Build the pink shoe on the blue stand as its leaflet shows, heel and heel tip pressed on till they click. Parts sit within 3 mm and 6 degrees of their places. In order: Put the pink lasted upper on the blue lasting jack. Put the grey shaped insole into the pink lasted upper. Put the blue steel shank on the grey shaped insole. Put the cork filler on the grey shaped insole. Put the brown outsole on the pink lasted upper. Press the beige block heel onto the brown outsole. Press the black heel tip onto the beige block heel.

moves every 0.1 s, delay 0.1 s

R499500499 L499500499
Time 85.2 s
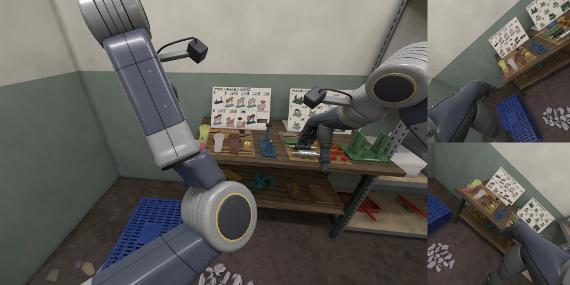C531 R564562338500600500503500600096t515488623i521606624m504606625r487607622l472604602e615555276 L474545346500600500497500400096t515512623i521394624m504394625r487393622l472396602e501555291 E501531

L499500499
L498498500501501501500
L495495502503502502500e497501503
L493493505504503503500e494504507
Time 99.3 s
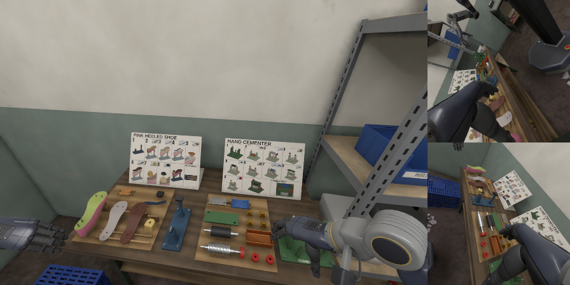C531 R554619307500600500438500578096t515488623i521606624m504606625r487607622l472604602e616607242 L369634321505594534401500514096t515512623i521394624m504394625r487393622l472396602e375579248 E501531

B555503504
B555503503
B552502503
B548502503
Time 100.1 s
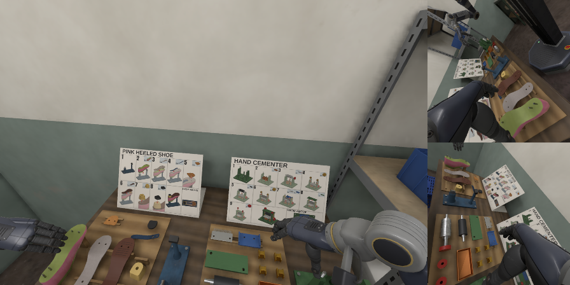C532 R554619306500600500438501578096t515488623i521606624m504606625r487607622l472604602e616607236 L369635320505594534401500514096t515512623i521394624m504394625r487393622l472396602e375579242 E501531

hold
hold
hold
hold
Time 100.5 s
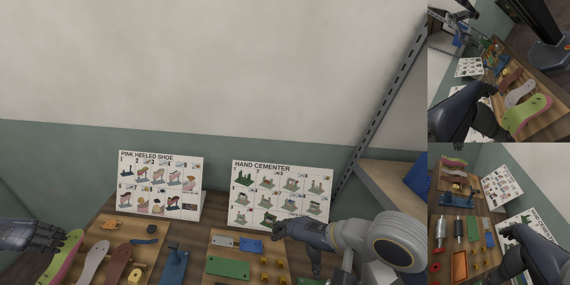C532 R554619306500600500438500578096t515488623i521606624m504606625r487607622l472604602e616607237 L369634320505594534401500514096t515512623i521394624m504394625r487393622l472396602e375579243 E501531

hold
hold
hold
hold
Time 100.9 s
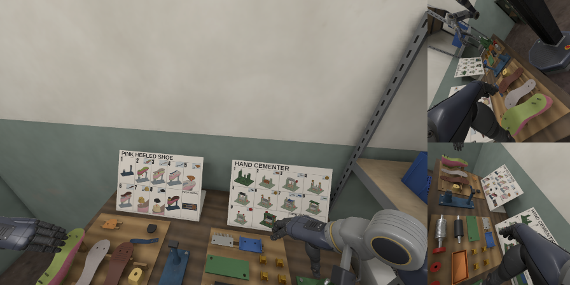C532 R554619307500600500438500578096t515488623i521606624m504606625r487607622l472604602e616607238 L369635320505594534401500514096t515512623i521394624m504394625r487393622l472396602e375579244 E501531

E500501
L501499499 E499514
E498541
E497571
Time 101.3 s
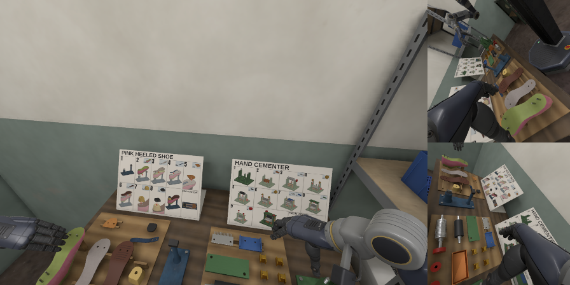C532 R554619307500600500438500578096t515488623i521606624m504606625r487607622l472604602e616606238 L368634320505594534401500513096t515512623i521394624m504394625r487393622l472396602e375578244 E501532

E496588
E496584
E497558
hold
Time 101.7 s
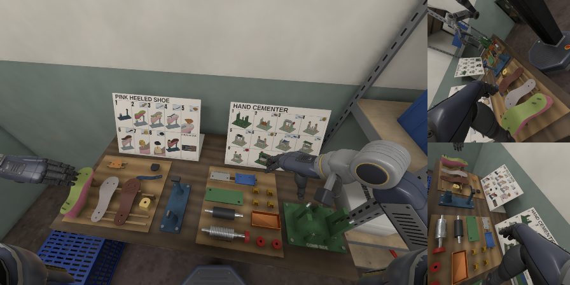C551 R552611311500600500436500577096t515488623i521606624m504606625r487607622l472604602e616599244 L367627322504594534401500512096t515512623i521394624m504394625r487393622l472396602e375571246 E500551

hold
hold
hold
hold
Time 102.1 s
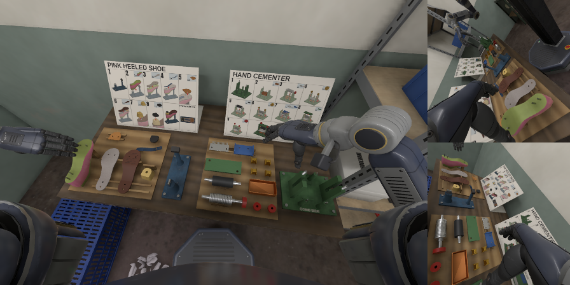C557 R552609313500600500436500577096t515488623i521606624m504606625r487607622l472604602e616597246 L366625323504594534401500511096t515512623i521394624m504394625r487393622l472396602e375569247 E500557

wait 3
Li501500500m501500500r500516501l500505502
Li502500500r500543492l502529507
Li502500500m502500500r502562465l506558491
Lr503547448l507558463
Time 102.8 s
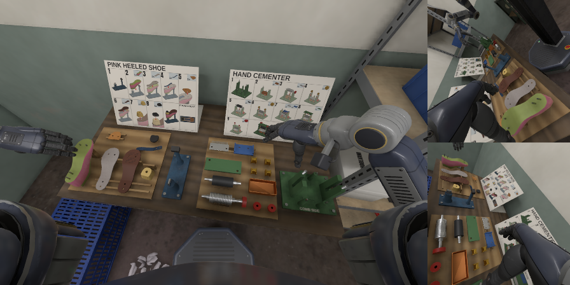C557 R552609313500600500436500577096t515488623i521606624m504606625r487607622l472604602e616597246 L366625323504594534401500511096t515512623i523395624m505394625r487426618l473416609e375569247 E500557

Ll505531455
Lr501503481l501506468
hold
Lt500498501i500504501m500502500r500499496l500500495
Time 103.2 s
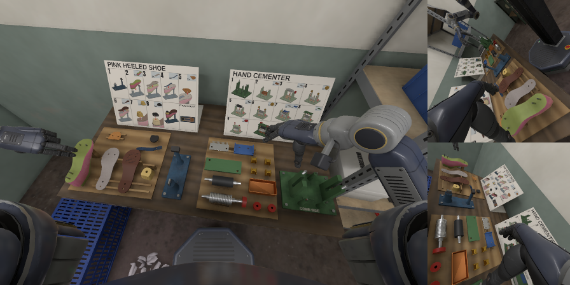C557 R552609313500600500436500577096t515488623i521606624m504606625r487607622l472604602e616597246 L366625323504594534401500511096t515512623i523394624m506394625r490461570l479461562e375569247 E500557

L501504500t500489501i500514501m500511500l500500498
L501511501t500489501i501514501m500512500
L501519502t500487500i501511500m500512500
L501525503500500501500t500488500i500504500m500512500
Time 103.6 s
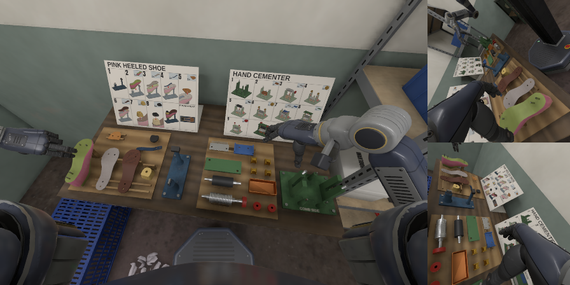C557 R552609313500600500436500577096t515488623i521606624m504606625r487607622l472604602e616597246 L366628324504594534401500511080t515502624i524409626m506405625r490460567l479461560e375570248 E500557

L501526503t500494500i500504500m500505500
L501524502t500495500i500504500m500505500e503508508
L501518501t500493500i500502500r500500499
R501500499 L501511499t500498500m500502500
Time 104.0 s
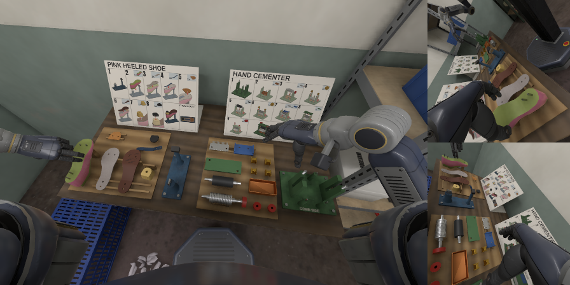C557 R552609313500600500436500577096t515488623i521606624m504606625r487607622l472604602e616597246 L367640325503594534401499511063t515492624i524414626m506413625r490460567l479461560e377576251 E500557

L501505499i500501500m500501500
L500501499
L500500499
hold
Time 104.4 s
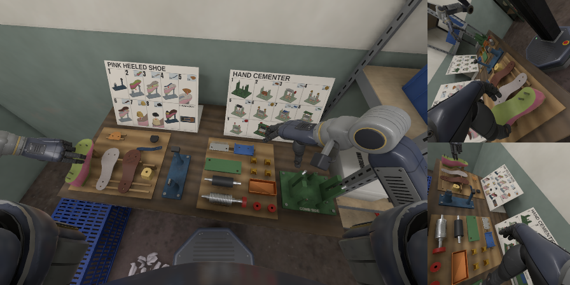C557 R552609314500600500436500577096t515488623i521606624m504606625r487607622l472604602e616597246 L367642325503594534401499511061t515491624i524415626m506415625r490460566l479461560e377577252 E500557

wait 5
L502498499
L503497499
hold
hold
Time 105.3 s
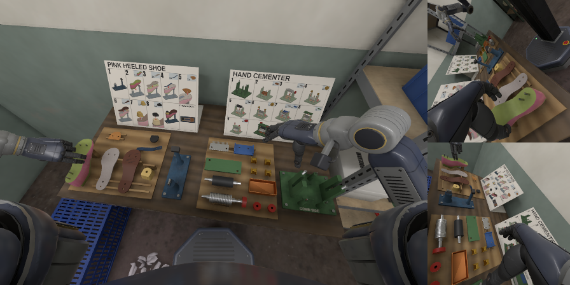C557 R552609314500600500436500577096t515488623i521606624m504606625r487607622l472604602e616597246 L367642325503594534401499511061t515491624i524415626m506415625r490460566l479461560e377577252 E500557

hold
L500504499
L501510499
L501515499
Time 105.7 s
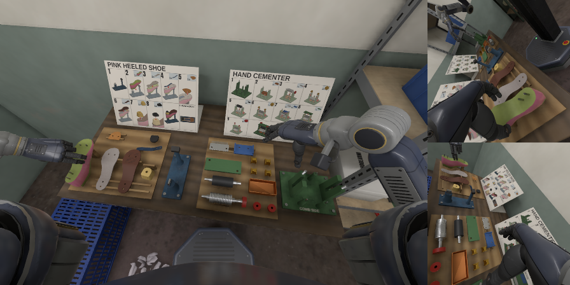C557 R552609314500600500436500577096t515488623i521606624m504606625r487607622l472604602e616597246 L367643325503594534401499511061t515491624i524415626m506415625r490460566l479461560e377577252 E500557

L501517499
L501516499
L501514499
L501509499
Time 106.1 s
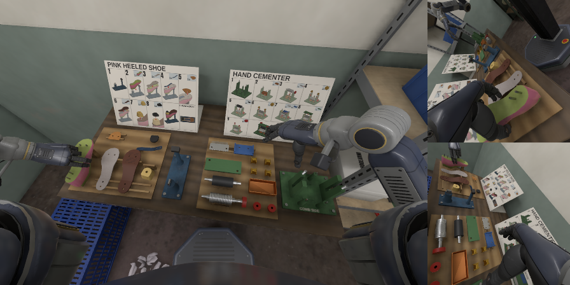C557 R552609314500600500436500577096t515488623i521606624m504606625r487607622l472604602e616597246 L367651325503594534401499511061t515491624i524415626m506415625r490460566l479461560e379581254 E500557

L500505499
L500502499
L501501499
hold
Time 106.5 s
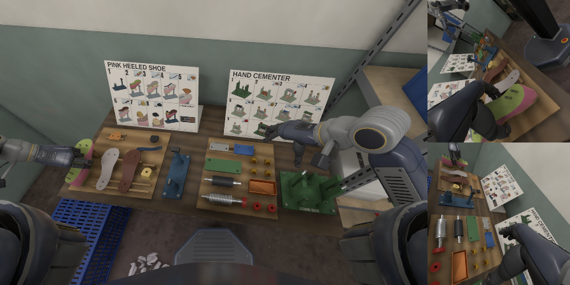C557 R552609313500600500436500577096t515488623i521606624m504606625r487607622l472604602e616597246 L367653325503594534401499511061t515491624i524415626m506415625r490460566l479461560e379582255 E500557

hold
hold
Lt500492500i500508500m500508500
Lt500488500i500511500m500512500
Lt500488500i500512500m500512500
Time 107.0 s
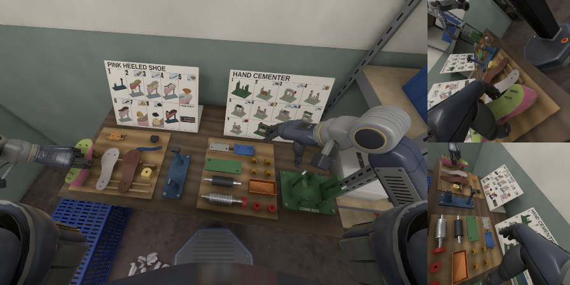C557 R552609314500600500436500577096t515488623i521606624m504606625r487607622l472604602e616597246 L367654325503594534401499511057t515489624i524417626m506417625r490460566l479461560e380583255 E500557

Lt500490500i500513500m500502500
Lt500495499i500502499m500503498
Lt501482496i499506498m500508497r500500498l500499498
Lt502471492i498511497m500514496r500500497l501500497
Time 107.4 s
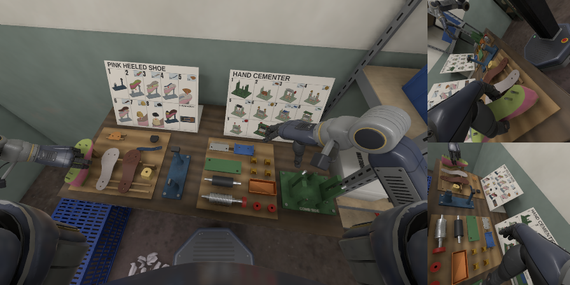C557 R552609314500600500436500577096t515488623i521606624m504606625r487607622l472604602e616597246 L367653325503594534401499511044t515483625i524426626m506423625r490460566l478461559e379583255 E500557

Lt502470492i498514497m500515496r500500497l501499497
Lt502469491i498517496m499518495r500500497l501499498
Lr500500497l500500498
Lr500500497l500500498
Lr500500497l500500498
hold
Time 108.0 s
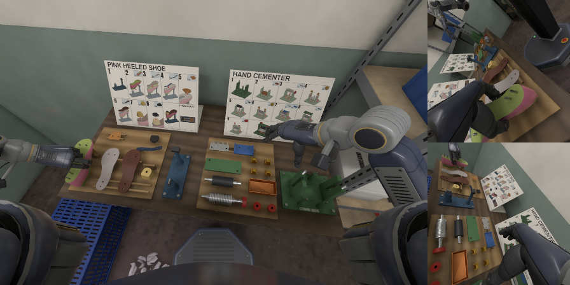C557 R552609314500600500436500577096t515488623i521606624m504606625r487607622l472604602e616597246 L367654325503594534401499511041t516481624i524426625m506424625r490460560l479460554e380583255 E500557

L500494499r500499497l500499498
L500485499e496491496
L507476499e494488489
L519469497m500517495r499499499l500499498e494490480
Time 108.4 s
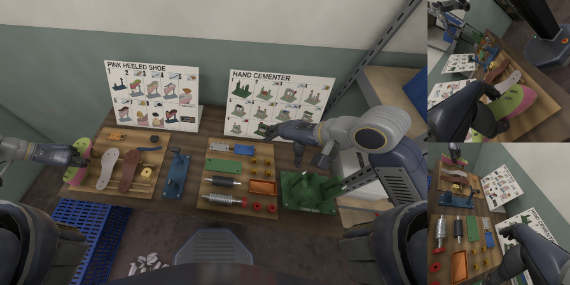C557 R552609313500600500436500577096t515488623i521606624m504606625r487607622l472604602e616597246 L367650325503594534401499511041t516481624i523426625m506424625r490459557l478459552e379581254 E500557

L535470495e496494473
L550477494e499499470
L559484494500501499500r500498499e501501475
L562486494e502503481
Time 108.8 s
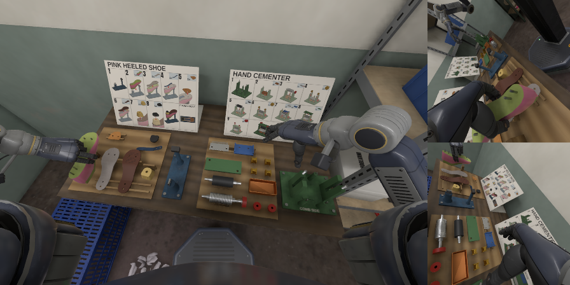C557 R552609313500600500436500577096t515488623i521606624m504606625r487607622l472604602e616597246 L381640324503594534401499511041t516481624i524426625m506424625r490458556l478458551e377578242 E500557

L562487494e502502485
L562488494501501500500e501501490
L562488493e501501496
L562487493500501499500e500501502
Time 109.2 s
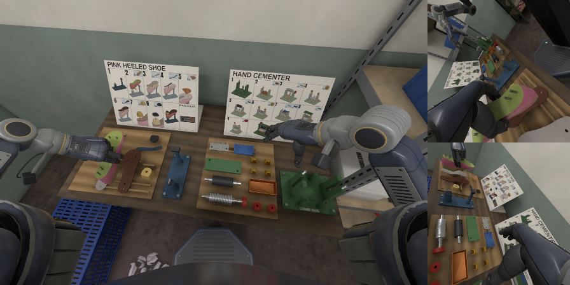C557 R552609314500600500436500577096t515488623i521606624m504606625r487607622l472604602e616597246 L411634321503594534401499512041t516481624i524426625m506424625r490457556l478458550e378579235 E500557

L562487493500501499500e499499509
L562488493e499499516
L561488494500501499500e498498521
L559489494e499498528
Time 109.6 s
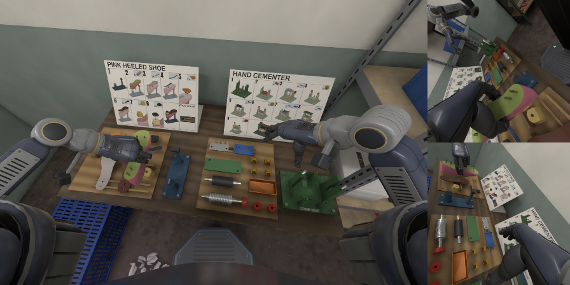C557 R552609314500600500436500577096t515488623i521606624m504606625r487607622l472604602e616597246 L439630319504594534401499513041t516481624i524426625m506424625r490457556l478458550e377578239 E500557

L553493494e500499530
L544499494e503503528
L529505496e504505520
L513508497e503506508
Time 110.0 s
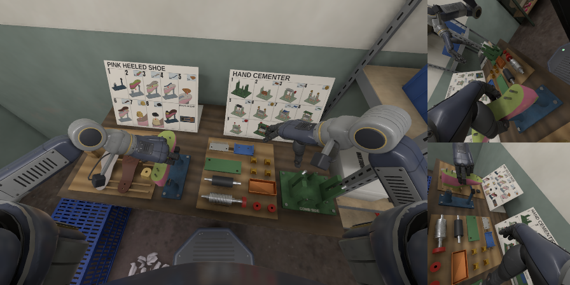C557 R552609314500600500436500577096t515488623i521606624m504606625r487607622l472604602e615597246 L458628317504594533401499514041t516481624i524426625m506424625r490457556l478458550e377578251 E500557

L503508498e502505501
L499504499
L499501499
hold
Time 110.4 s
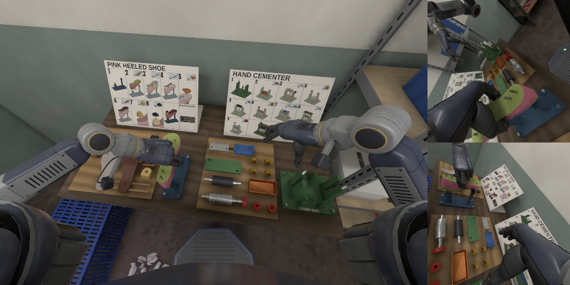C557 R552609313500600500436500577096t515488623i521606624m504606625r487607622l472604602e616597246 L462631316505594534401500514041t516481624i524426625m506424625r490457556l478458550e378580253 E500557

hold
Lt500469491i499516497
hold
hold
hold
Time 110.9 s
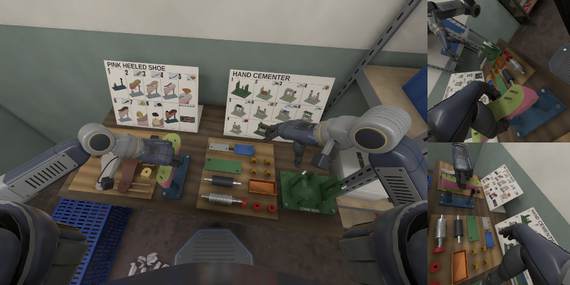C557 R552609313500600500436500577096t515488623i521606624m504606625r487607622l472604602e615597246 L462632316505594534401500514041t515481624i524426625m506424625r490457556l478458550e378580253 E500557

L501500500502501501500
L501501500503502501500
L501502499502501500500
L500503499t502468490i498515496
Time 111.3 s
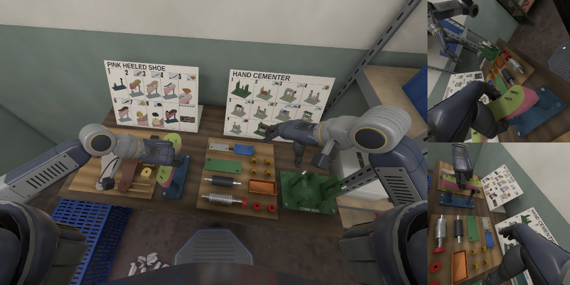C557 R552609313500600500436500577096t515488623i521606624m504606625r487607622l472604602e615597246 L462632317504593536401499515041t514481624i524426626m506424625r490457556l478458550e378580253 E500557

L500505499
L500507499
L500508498t504468491
L499508498
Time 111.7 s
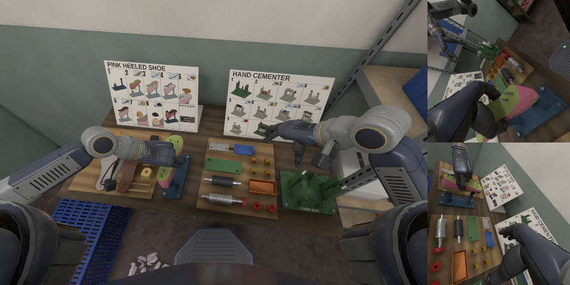C557 R552609313500600500436500577096t515488623i521606624m504606625r487607622l472604602e615597246 L462634317505593536401499515041t513481624i524427625m506423626r490457556l478458550e379582253 E500557

L499508498
L499509498t507468491
Lt506468491
L499509499
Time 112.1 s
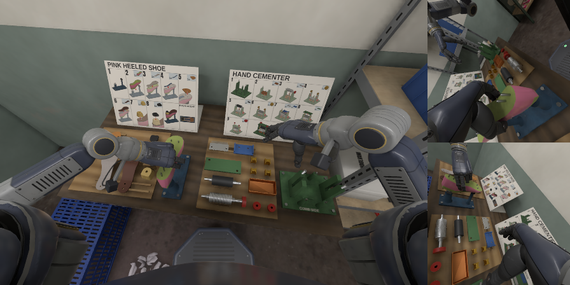C557 R552609314500600500436500577096t515488623i521606624m504606625r487607622l472604602e615597247 L462635317505593537401499515041t511482624i524427625m506424625r490457556l478458550e379583253 E500557

hold
hold
L499502499
L499496499500500501500
L499495498502500500500
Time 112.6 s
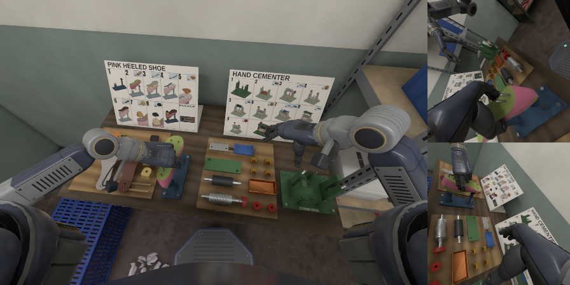C557 R552609314500600500436500577096t515488623i521606624m504606625r487607622l472604602e615597247 L462635317505593537401499515041t511482624i524427625m506424625r490457556l478458550e379583253 E500557

L499494497505499499500
L500494495506498498500
L500494496507498498500t502468491i498515497
L500495497506499499500
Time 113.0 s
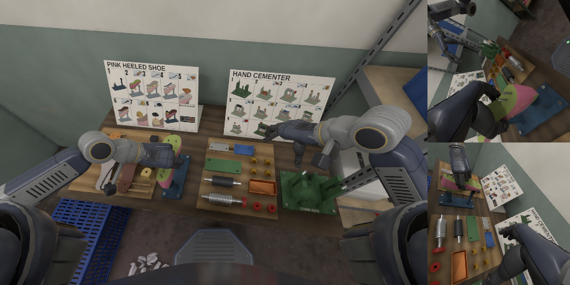C557 R552609313500600500436500577096t515488623i521606624m504606625r487607622l472604602e616597246 L462633316505591542401499513041t514482624i524427625m506425625r490457556l478458550e379583248 E500557

L499496498506498499500
L500495497506498499500
L500495497506499499500t501468491
hold
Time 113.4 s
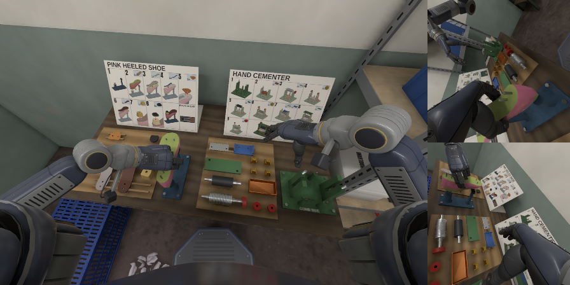C557 R552609314500600500436500577096t515488623i521606624m504606625r487607622l472604602e615597246 L462632316505586550401500510041t514482624i524427625m506425625r490457556l478458550e379584241 E500557

hold
hold
L500499499t501468491
hold
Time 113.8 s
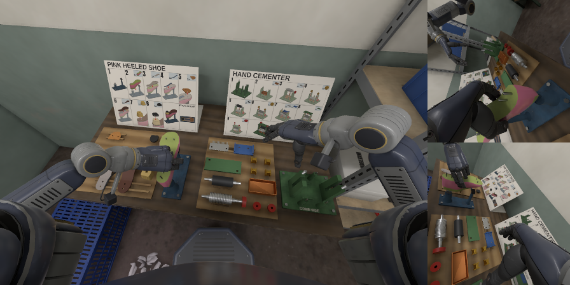C557 R552609314500600500436500577096t515488623i521606624m504606625r487607622l472604602e615597246 L462631316506585553401500510041t513482624i524427625m506424625r490457556l478458550e379585240 E500557

hold
hold
hold
hold
L499499498
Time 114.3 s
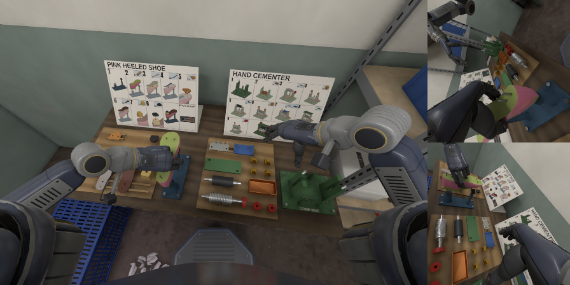C557 R552609314500600500436500577096t515488623i521606624m504606625r487607622l472604602e615597246 L462631316506585553401500510041t512482624i524427625m506424625r490457556l478458550e379585239 E500557

hold
hold
Lt501469491
hold
